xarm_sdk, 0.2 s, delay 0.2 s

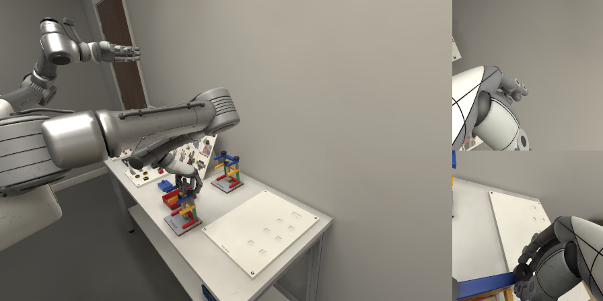R 525 -108 169, 0 0 -100, 53 -85 0, 23, tips 15 30 134, 26 70 136, 6 68 135, -11 46 60. L 582 133 694, 66 -75 -11, -74 -67 12, 104, tips 9 10 133, 25 -112 135, 6 -113 135, -11 -113 131. Base. Camera 8 -705 684, 72 55 -42, 57 -81 -9
right.set_servo_cartesian([525.1, -108.1, 168.6, 179.9, 0.2, 32.0])
right.set_gripper_position(190)
right.move_thumb(15.1, 29.8, 134.4)
right.move_index(26.0, 70.3, 136.1)
right.move_middle(6.3, 68.2, 135.4)
right.move_ring(-10.7, 46.4, 60.2)
left.set_servo_cartesian([581.9, 133.1, 693.9, 132.3, -81.0, -0.4])
left.set_gripper_position(850)
left.move_thumb(8.8, 9.9, 133.1)
left.move_index(24.9, -112.5, 134.8)
left.move_middle(6.5, -112.5, 135.3)
left.move_ring(-11.4, -113.3, 131.3)
base.move(0.0, 0.0, 0.0)

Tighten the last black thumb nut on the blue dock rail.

right.set_servo_cartesian([524.7, -107.4, 168.9, 180.0, -0.1, 63.6])
right.set_gripper_position(239)
right.move_thumb(14.6, 26.0, 134.3)
right.move_index(26.1, 74.7, 136.2)
right.move_middle(6.2, 73.2, 135.4)
right.move_ring(-10.7, 45.8, 60.7)
left.set_servo_cartesian([582.3, 133.5, 693.7, 131.9, -80.9, -0.1])
